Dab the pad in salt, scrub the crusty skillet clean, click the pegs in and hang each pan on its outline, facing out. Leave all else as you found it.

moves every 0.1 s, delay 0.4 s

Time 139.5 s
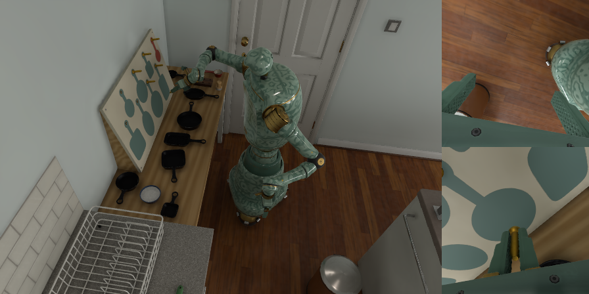C548 R434807638424564510543538582011e491777700 L578886482498600500501500600110e642816516

R473480453502499513500
R473480453502499512500e490492453
R474480456502499512500
R475480460502499511500
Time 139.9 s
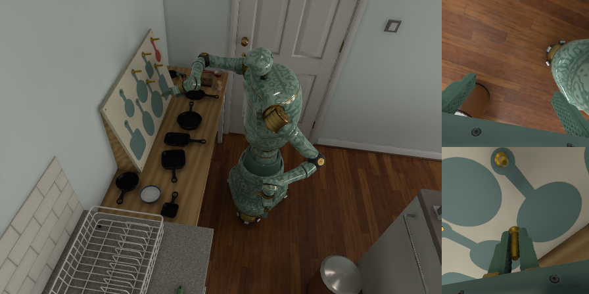C548 R423799617414549513536543582011e482777679 L578886482498600500501500600110e642816516

R480486469501499508500
R486490480500500506500
R493495491500500503500
hold
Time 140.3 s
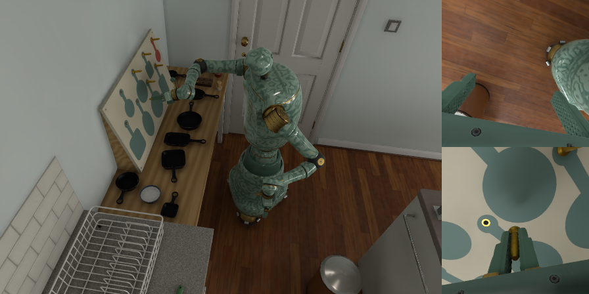C548 R412791597406533513528547584011e479774659 L578886482498600500501500600110e642816516

R499500501
hold
hold
hold
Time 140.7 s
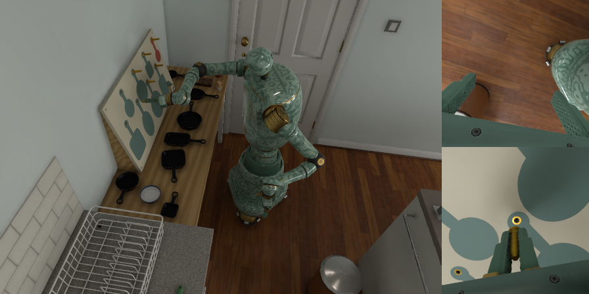C548 R407787590404526514525548584011e479773652 L578886482498600500501500600110e642816516

hold
R501500502
hold
hold
hold
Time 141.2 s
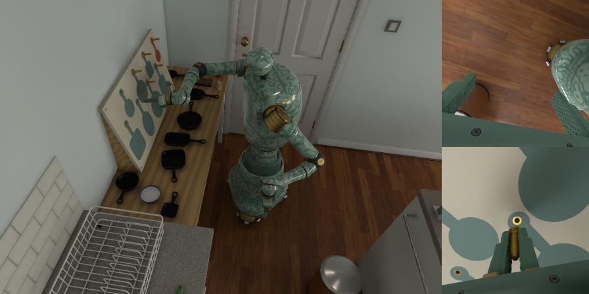C548 R406787590404526513525548584011e479773652 L578886482498600500501500600110e642816516

R492502502
R484504504
R482505504
R484504503
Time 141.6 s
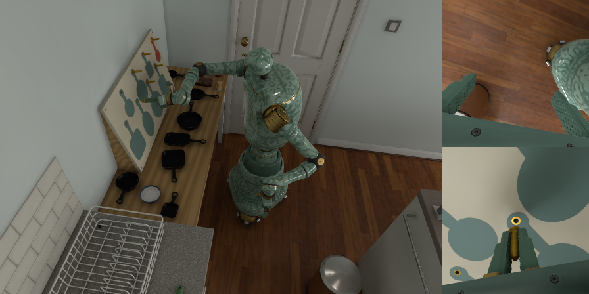C548 R407788590404526513525548584011e479773653 L578886482498600500501500600110e642816516

R486503502
R487503502
R485504503
R482504504
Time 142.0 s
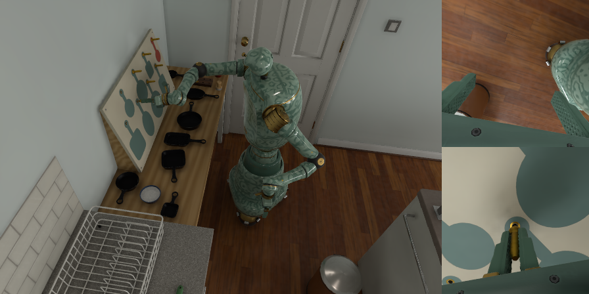C548 R399790592404526514525548584011e479773652 L578886482498600500501500600110e642816516

R488503503
R492502502
R496501502
hold
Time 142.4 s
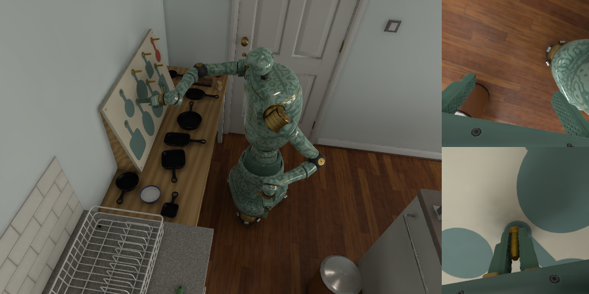C548 R396791592405527513525548584011e479773650 L579886483498600500501500600110e642816516

hold
R499499501
R502498500
R503498500
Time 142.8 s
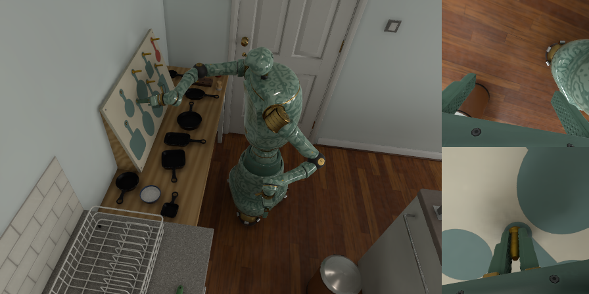C548 R395791592404526513525548584011e479773650 L578886482498600500501500600110e642816516

hold
hold
R502499500500500501514
R500499501
hold
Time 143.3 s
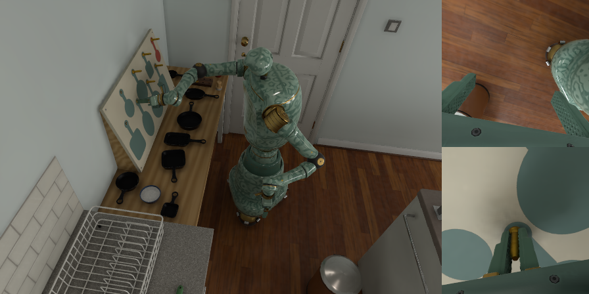C548 R395791592404526513525548584011e479773650 L578886482498600500501500600110e642816516

R501500500
R510497499e499496503
R520494498
R533491497
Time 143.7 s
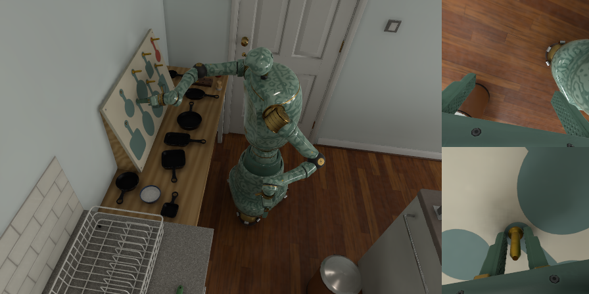C548 R395791592404525513525548584025e479773650 L578886482498600500501500600110e642816516

R541490498500500499500
R540497515500500495500
R533506533499500492500e501506538
R527512546499501490500e504505546
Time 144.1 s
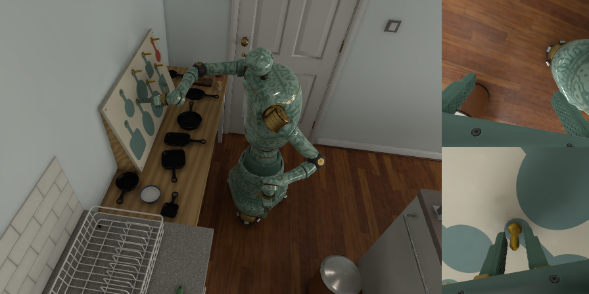C548 R403789591404526513524548584025e478773653 L578886482498600500501500600110e642816516

R524514549499501489500e507504548
R522514549498501488500
R521515550498501488500
R520515551499500488500
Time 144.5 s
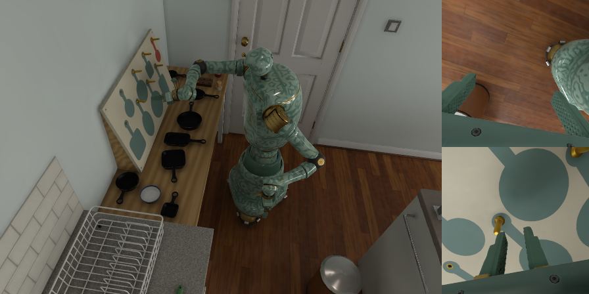C548 R418790602407535512529546584025e479775667 L578886483498600500501500600110e642816516

R520515551499500487500
R519515551498501487500
R518516551498501487500
R518516552499500487500
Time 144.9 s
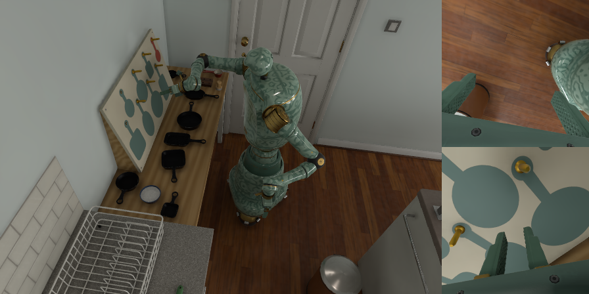C548 R427796623414550511536543583025e485777688 L578886482498600500501500600110e642816516

R518515552499500487500
R517515551498500487500
R517516551498501486500
R517516550498501486500
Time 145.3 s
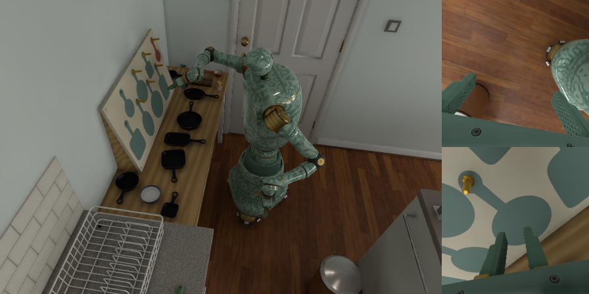C548 R434803644425565510543538582025e497776708 L578886482498600500501500600110e642816516

R517517550499500486500
R516517551499500487500
R516517550498500487500
R517518550498500487500
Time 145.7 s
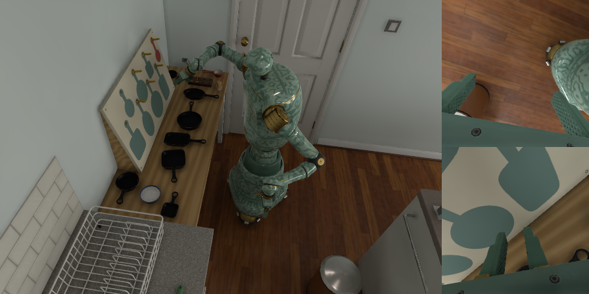C548 R442810666439579508551531581025e513773723 L578886482498600500501500600110e642816516

R518518550499500486500
R518519549499500486500
R518519549498500487500
R518520549498500487500
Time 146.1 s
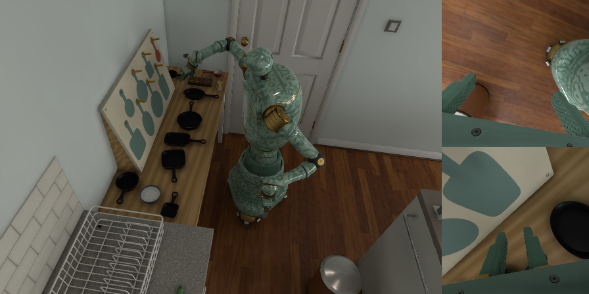C548 R448817687455589506555523580025e529770731 L578886483498600500501500600110e642816516

R519520548499500487500
R520520547499500487500
R520521546499500487500
R520520544499500488500
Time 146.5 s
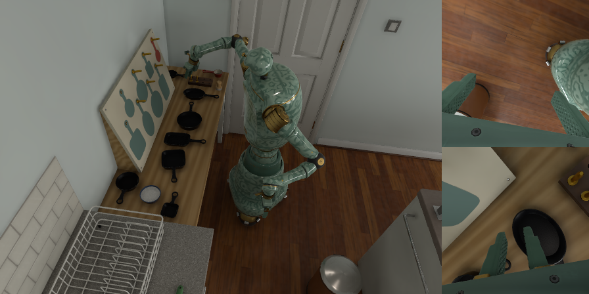C548 R456825708473596503559514580025e538767733 L578886483498600500501500600110e642816516

R518519540499500489500
R514515531499500492500
R510510520500500495500
R505504510500501497500
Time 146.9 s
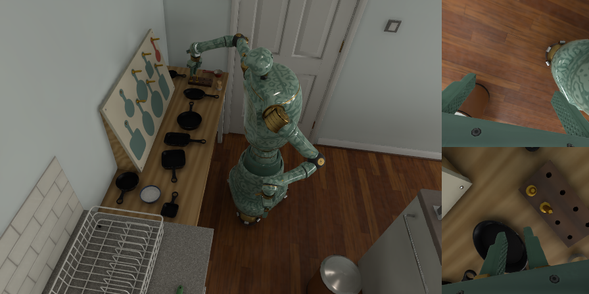C548 R464834727491600501560505580025e540767734 L578886483498600500501500600110e642816516

R502501503
hold
hold
hold
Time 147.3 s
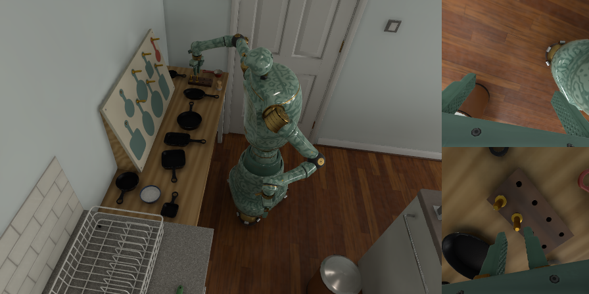C548 R469839737500600499561501579025e539767734 L578886483498600500501500600110e642816516

hold
hold
hold
R500499499
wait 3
R500510500
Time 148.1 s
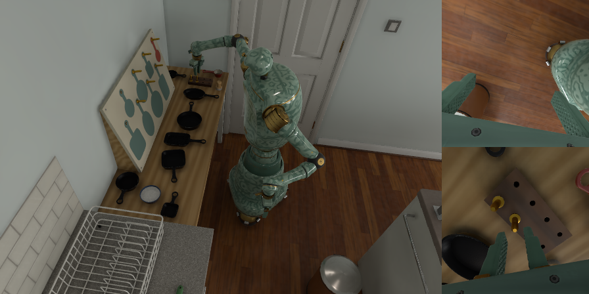C548 R469839737500600500561500579025e539767734 L578886483498600500501500600110e642816516

R500520500
R500527500
R500529500
R500527500
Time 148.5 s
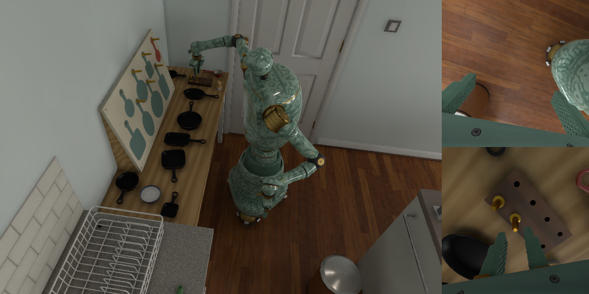C548 R469840737500600500561500579025e539768734 L578886482498600500501500600110e642816516

R500521500
R500512499
hold
hold
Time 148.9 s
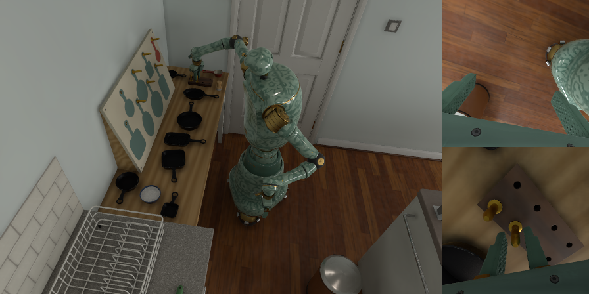C548 R469852737500600500561500579025e536770733 L578886483498600500501500600110e642816516

R500499500501499500475
hold
R500500500500500500500
hold
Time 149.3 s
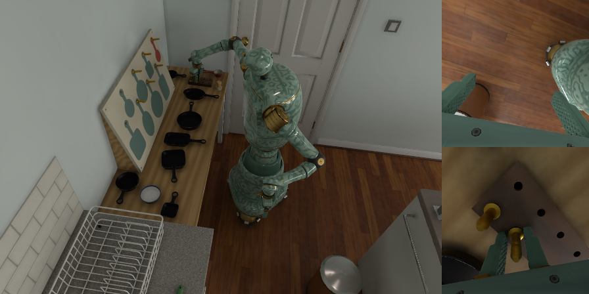C548 R469855737500600500561500579025e535771733 L578886483498600500501500600110e642816516

R500501500
R500493500
R500482498500500501500
R501471490501500504500
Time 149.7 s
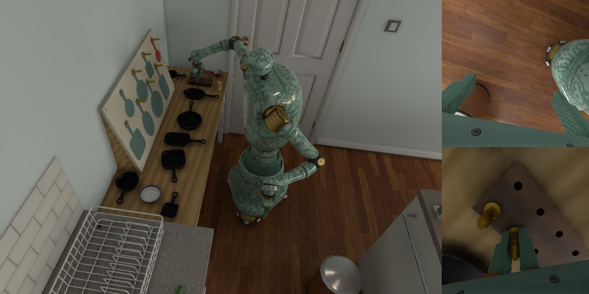C548 R469855737500600500561500579011e535771733 L578886482498600500501500600110e642816516

R501465479502500506500e520491505
R500462470503500508500e522494505
R498461465503500510500e519494503
R497460462503500511500
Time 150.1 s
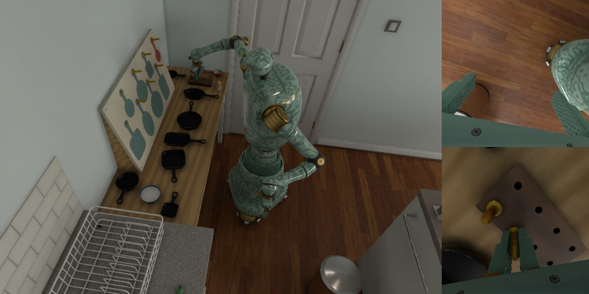C548 R469848735498600501561501579011e538768734 L578886483498600500501500600110e642816516

R496462461503500511500
R493462461503500512500
R491463461503500512500
R489463459503500512500
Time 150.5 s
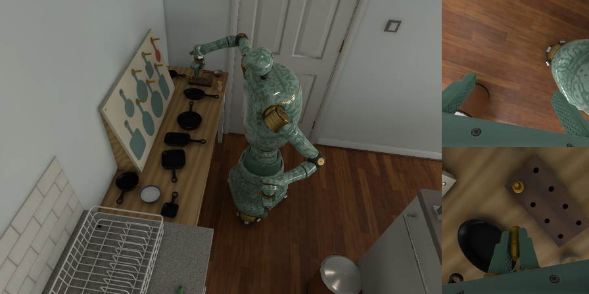C548 R468832721484598506561505579011e546765735 L578886483498600500501500600110e642816516

R487464459503500511500
R485465459503500511500
R484467459503500511500
R482467458504500512500
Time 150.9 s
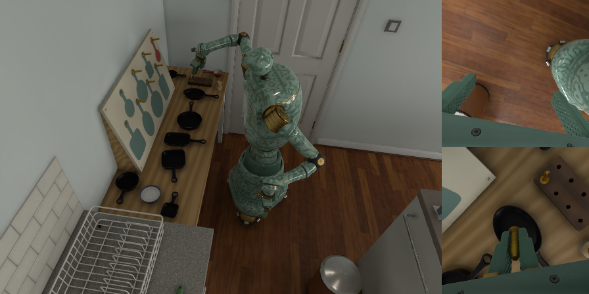C548 R465816704467594511559512580011e546765735 L578886483498600500501500600110e642816516

R480468458504500512500
R479469458504500512500e452506480
R478470458503500512500
R477470458504500512500
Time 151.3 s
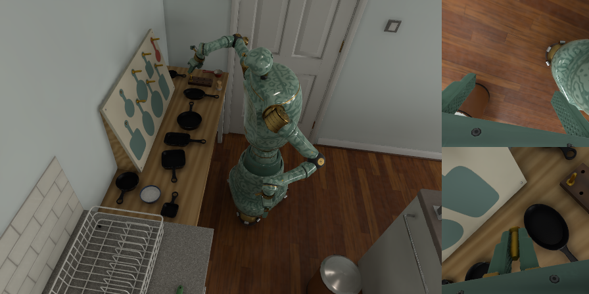C548 R458802687452586516557517581011e531768731 L578886483498600500501500600110e642816516

R477471458504500512500
R476471458504500512500
R476472458503500513500
R476473458504499513500
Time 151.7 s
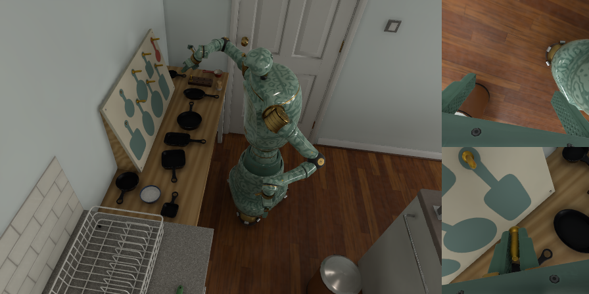C548 R448789669438576520553522582011e511769721 L578886482498600500501500600110e642817516

R476473458504499513500
R475472457504500513500
R476473457504500513500
R476473457504500514500
